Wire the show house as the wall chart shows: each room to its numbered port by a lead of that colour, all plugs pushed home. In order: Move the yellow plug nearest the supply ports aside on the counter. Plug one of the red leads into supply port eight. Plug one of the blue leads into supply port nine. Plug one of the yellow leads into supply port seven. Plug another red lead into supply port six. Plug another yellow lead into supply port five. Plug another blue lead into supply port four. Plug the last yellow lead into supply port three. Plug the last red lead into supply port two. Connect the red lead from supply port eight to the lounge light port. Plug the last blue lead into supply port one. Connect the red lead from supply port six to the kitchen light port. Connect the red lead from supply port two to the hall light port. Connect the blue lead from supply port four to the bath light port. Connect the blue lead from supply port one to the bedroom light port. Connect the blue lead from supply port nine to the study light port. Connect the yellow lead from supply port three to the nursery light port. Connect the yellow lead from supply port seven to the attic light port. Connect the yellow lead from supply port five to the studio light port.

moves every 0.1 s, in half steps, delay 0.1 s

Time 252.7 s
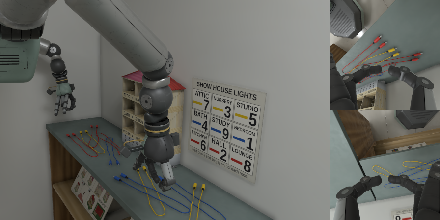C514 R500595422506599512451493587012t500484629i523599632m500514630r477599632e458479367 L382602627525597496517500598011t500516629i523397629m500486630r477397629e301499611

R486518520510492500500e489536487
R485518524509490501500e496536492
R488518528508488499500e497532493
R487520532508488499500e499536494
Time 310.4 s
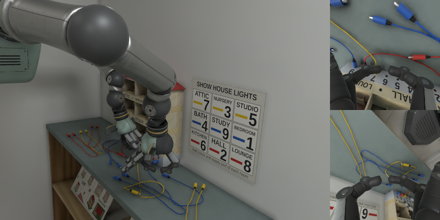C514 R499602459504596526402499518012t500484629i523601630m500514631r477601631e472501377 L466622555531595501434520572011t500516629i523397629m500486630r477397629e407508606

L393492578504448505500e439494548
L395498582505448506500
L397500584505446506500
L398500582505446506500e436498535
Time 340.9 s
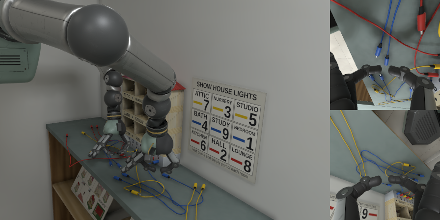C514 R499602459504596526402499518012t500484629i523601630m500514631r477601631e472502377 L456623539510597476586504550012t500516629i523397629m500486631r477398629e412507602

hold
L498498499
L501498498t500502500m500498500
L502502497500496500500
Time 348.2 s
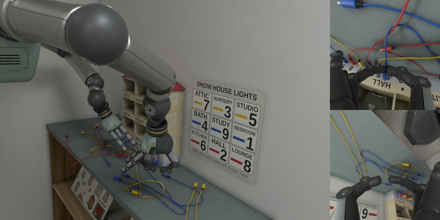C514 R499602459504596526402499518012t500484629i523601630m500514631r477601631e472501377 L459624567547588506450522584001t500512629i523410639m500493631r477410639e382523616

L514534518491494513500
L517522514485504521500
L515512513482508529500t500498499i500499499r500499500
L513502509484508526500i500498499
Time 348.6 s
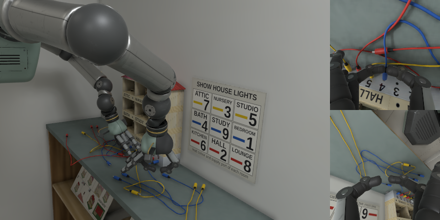C514 R499602459504596526402499518012t500484629i523601630m500514631r477601631e472501377 L463630571533594496446522581001t500512629i523411639m500493631r477410639e388524614

L507498505487506518500
L500498503
Lr500499499
L497498500500500500500
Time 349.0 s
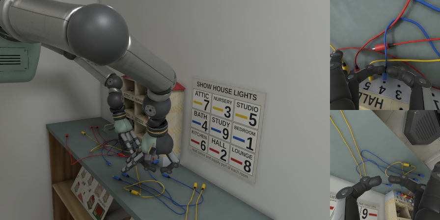C514 R499602459504596526402499518012t500484629i523601630m500514631r477601631e472501377 L464630571525596490447522581001t500512629i523409638m500493631r477410639e391523612

hold
hold
L500498503
L502500504
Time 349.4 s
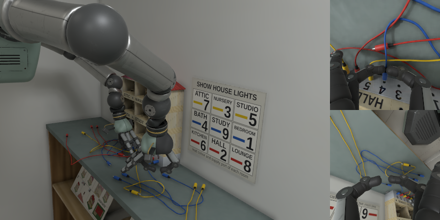C514 R499602459504596526402499518012t500484629i523601630m500514631r477601631e472501377 L464630571525596490446522581001t500512629i523409638m500493631r477409638e391523612

L505500503
L507502505
L504502505
L502502504
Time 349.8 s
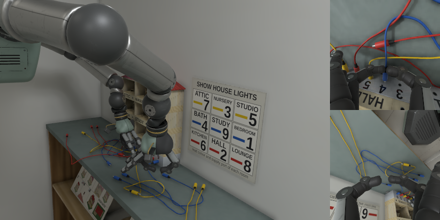C514 R499602459504596526402499518012t500484629i523601630m500514631r477601631e472501377 L465631572525596490447522582001t500512629i523409638m500493631r477409638e392523612

hold
hold
hold
L502498504t500497498i500501501m500505497r500501501
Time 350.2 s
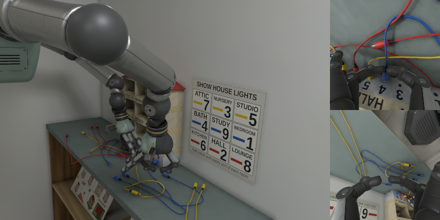C514 R499602459504596526402499518012t500484629i523601630m500514631r477601631e472501377 L465631572525596490447522582001t500512629i523409638m500493631r477409638e392523612

Li500503502m500506497r500504502
L502498504t500496498i500505503r500505503
L502498504502500497500i500505503m500507496r500506503
L502496504506500492500i500506503r500507504e499492504
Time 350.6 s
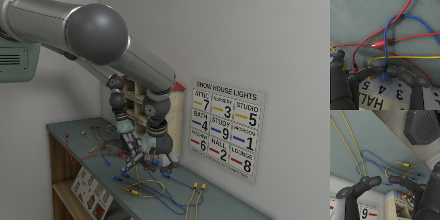C514 R499602459504596526402499518012t500484629i523601630m500514631r477601631e472501377 L466631572525596490447522582001t500512629i523413641m500493631r477413641e392523611

L503494507507500490500i500506503r500507504e495492507
L506492509506500492500i500505503r500506503
L510490510503500492500t500496497i500505502r500504502
L514492512
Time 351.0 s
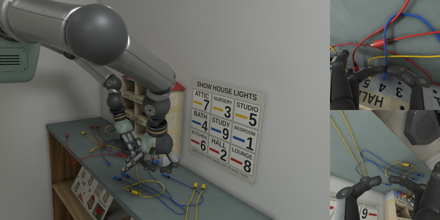C514 R499602459504596526402499518012t500484629i523601630m500514631r477601631e472502377 L466631573530595494448522583001t500512629i523420644m500493631r477421644e391523613

L518492513
L519492511
L521490512
hold
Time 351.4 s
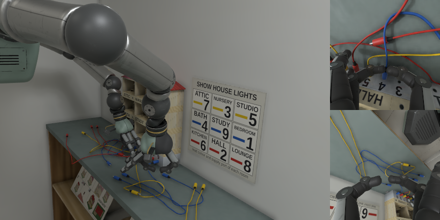C514 R499602459504596526402499518012t500484629i523601630m500514631r477601631e472502377 L466631573530595494449522583001t500512629i523422645m500493631r477422645e391523612

hold
hold
hold
hold
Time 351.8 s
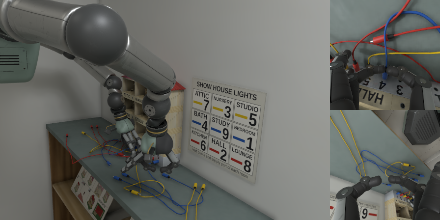C514 R499602459504596526402499518012t500484629i523601630m500514631r477601631e472502377 L467630574530595494448522583001t500512629i523422645m500493631r477422645e391522612

R506498509 L510494507
R518498520 L505496503501500498500
R533498536500502500500 L500498503500500500500
R547502551499504502500 L497498500499500502500t500497498m500505497r500501500
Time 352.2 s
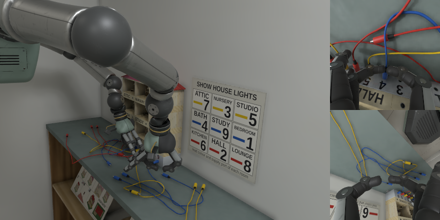C514 R503602463504596526402499519012t500484629i523601630m500514631r477601631e475503381 L467631574530595494448522583001t500512629i523422645m500493631r477422645e391523612

R561510566499504502500 L496498499t500499499m500502499r500501500
R570522574500504500500 L494498498t500501500m500499500r500499500
R572542578500506500500 L492496497r500499500
R570560577500506500500e547538607 L491492496t500501500m500499500
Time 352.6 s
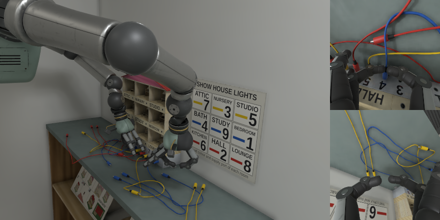C514 R519608479503597526403498522012t500484629i523601630m500514631r477601631e487509398 L467630573530595494448522583002t500513629i523422645m500493631r477421645e391522613

R563566567500504500500 L487488494t500502500i500497499m500497500r500497499
R556564557500504500500 L483484490t500505500i500486493m500493500r500487493
R535548537 L479478492t500504500i500483491r500483489
R521526522 L473470496500502500500t500501500i500485490m500496500r500485489
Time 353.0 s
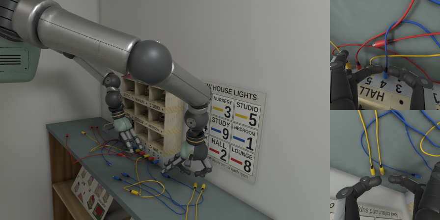C514 R531622492503597526403496525012t500484629i523601630m500514631r477601631e492517417 L463627572530595494448522583011t500516629i523410639m500487631r477411639e389521614

R507510507500502497500 L457456509503508500500i500490492r500489492
L443442526504512501500i500493494r500492494
R497496500 L426430546506518502500i500491492r500495496e432444540
L414422562506522502500i500492493e412436541
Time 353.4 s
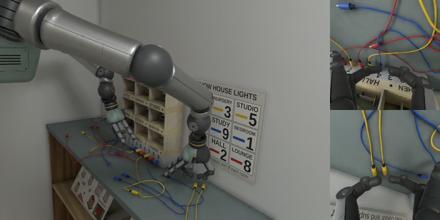C514 R532623493504597525403497526012t500484629i523601630m500514631r477601631e492518419 L452615577529596494456519588012t500516629i523402633m500486631r477399631e377512622

L407430569506524502500i500496496r500498498e395444534
L404446569508524503500i500497497r500497497e389452525
L404466569508526503500i500497497
L403482568508526503500i500497498
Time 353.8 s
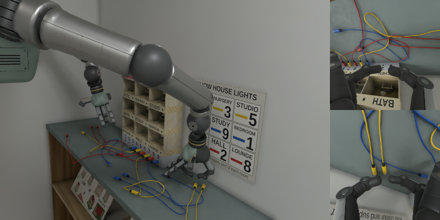C514 R532623493504597525403497526012t500484629i523601630m500514631r477601631e492518420 L431603592527596494473514595011t500515629i523400632m500486631r477400631e352501627

L401494570509526501500
L403498571507526500500
L401500570507524500500
L400498571508524499500r500496497
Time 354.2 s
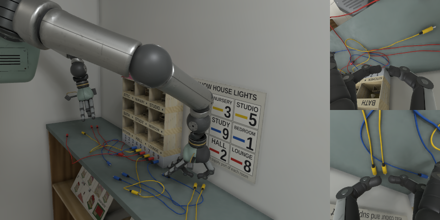C514 R532623493504597525403497526012t500484629i523601630m500514631r477601631e492518420 L409602607525597494492508599011t500515629i523398630m500486631r477400631e326498624

L401498570508526499500
L405500568508526499500r500498498
L416500560508522499500
L430498551507518500500
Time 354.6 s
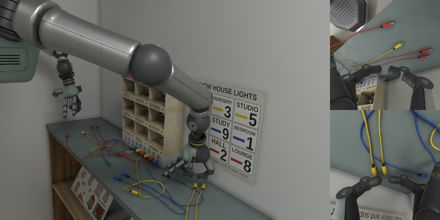C514 R532623493504597525403497526012t500484629i523601630m500514631r477601631e492518420 L389602622525597495510502599011t500515629i523398629m500486631r477397629e307495615

L451498534504514501500
L470498518503508500500e483502486
L485498507e492504494
Le501506498
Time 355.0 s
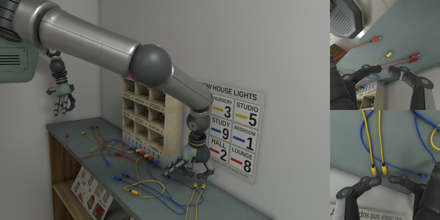C514 R532623493504597525403497526012t500484629i523601630m500514631r477601631e492518420 L381602628525597495517500599011t500515629i523398629m500486631r477397629e302495612

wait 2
L498498499
hold
R498500496
R499500494
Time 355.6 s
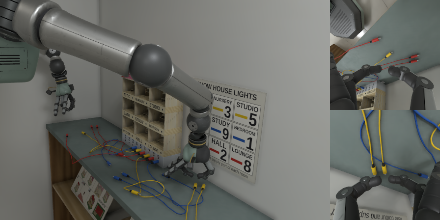C514 R532623493504597525403497526012t500484629i523601630m500514631r477601631e492518420 L381602628525597496517500599011t500515629i523398629m500486631r477397629e301495611

L500498497
hold
hold
R500504497502504501500
R500510497502510501500
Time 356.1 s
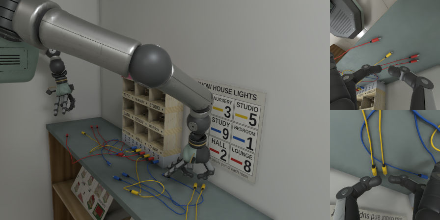C514 R532624493504597525403497526012t500484629i523601630m500514631r477601631e492518419 L381602628525597496517500599011t500515629i523398629m500486631r477397629e301495611

R498522499500516500500
R498534499500520500500
R500540497500516500500
R501536498501508498500
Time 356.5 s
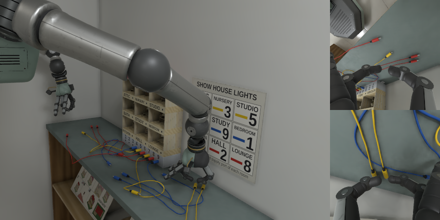C514 R532630493506597525408496538012t500484629i523601630m500514631r477601631e491523421 L381602628525597496517500599011t500515629i523398629m500486631r477397629e301495611

R500528497
R498520496
hold
R497508498t500499502
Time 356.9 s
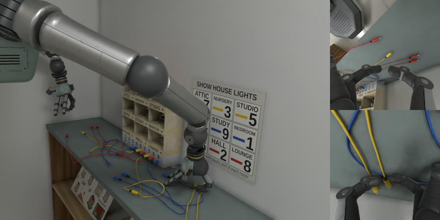C514 R532635493508596525408497540011t500485627i523602630m500514630r477601631e490525422 L381602628525597496517500599011t500515629i523398629m500486631r477397629e301495612

hold
Ri500499501
Rt500498503i500501498
R498506496i500499500
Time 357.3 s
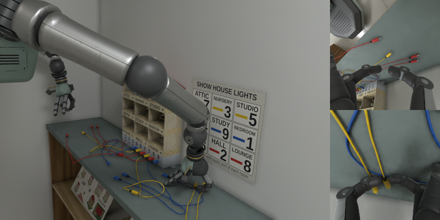C514 R532635493508596525408497540011t500486628i523602630m500514630r477601631e490525422 L381602628525597496517500599011t500515629i523398629m500486631r477397629e302495612

R496500495m500501501
R497500493t500497503i500498501
R499502494i500498501
R499504494500500500500i500505495
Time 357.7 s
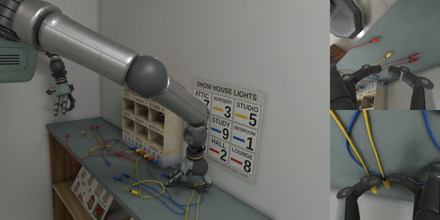C514 R532634492507596525408496540012t500484630i523599632m500514631r477601631e490525422 L381602628525597496517500599011t500515629i523398629m500486631r477397629e302495612

Rt500501500i500505495m500498499
Rt500505499i500504496m500495499
Rt500505499i500503497
Rt500505499m500495500
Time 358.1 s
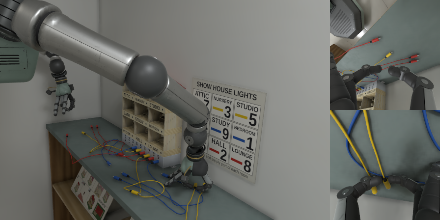C514 R532635492507596525408496540008t500487629i523600631m500512630r477601631e490525422 L381602628525597496517500599011t500515629i523398629m500486631r477397629e302495612

Rt500504500i500502498m500495500
hold
Rt500500499m500498499
Rt500502498i500501499m500495497r500499500
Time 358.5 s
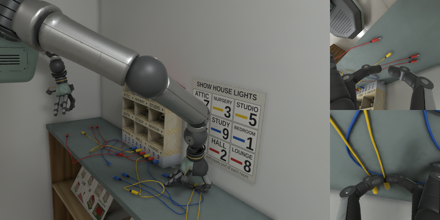C514 R532635492507596526408496540003t500489629i523600631m500509631r477601631e490525422 L381602628525597496517500599011t500515629i523398629m500486631r477397629e301495612

Rt500503498i500497502m500494497r500496503
R500498497i500495504r500494505
R500494497i500493505r500496503
R501486496i500494505r500498502
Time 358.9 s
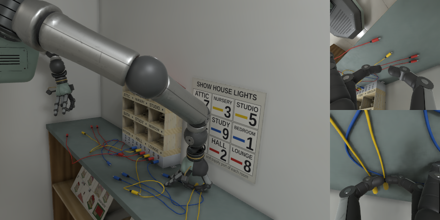C514 R532634492506596526408495540001t500490629i523598633m500508630r477594637e490525422 L381602628525597496517500599011t500515629i523398629m500486631r477397629e301495612

R501480496i500495504
R500480497
R498484499t500502499i500501499m500497498r500501499
Ri500502498
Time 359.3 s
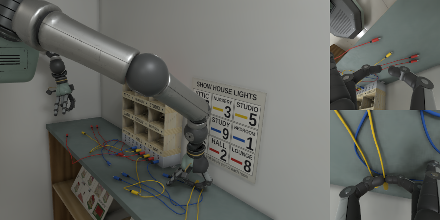C514 R532631492507596525408496540001t500490629i523592638m500508631r477592638e491523420 L381602628525597496517500599011t500515629i523398629m500486631r477397629e301495611

Ri500503498r500501499
Ri500504497r500500499
hold
R500498497r500498501
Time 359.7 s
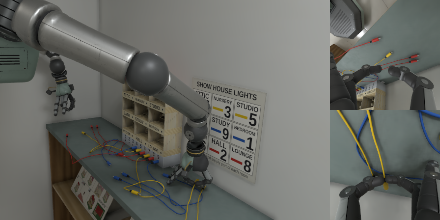C514 R532630492507596525408496540001t500490629i523593638m500508631r477592637e491523420 L381602628525597496517500599011t500515629i523398629m500486631r477397629e301495611

R496492495507500497500
R492484494513500495500
R480472493523502489500
R471460499532504486500
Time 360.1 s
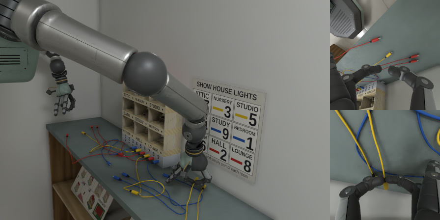C514 R530627492512593534408497540001t500490629i523593638m500508631r477590638e488522410 L381602628525597495517500599011t500515629i523398629m500486631r477397629e301495611

R454462514531506488500e474490430
R435470533521510491500
R419482553511512495500
R409494563501512498500
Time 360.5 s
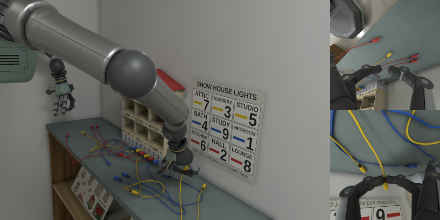C514 R517620499521586547411496546001t500490629i523593638m500508630r477590638e484522400 L381602627525597496517500599011t500515629i523398629m500486631r477397629e301495611

R405500568497514500500
R404500569499514502500
R411498570499514502500
R413500571496514502500e510538579
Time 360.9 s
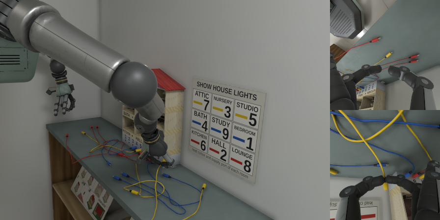C514 R497620514525587543417496555001t500490629i523593638m500508630r477590638e485529410 L381602628525597496517500599011t500515629i523398629m500486631r477397629e302495612

R417498576497514500500e507538593
R424498579497514500500
R428500581498514503500
R431498583498514503500
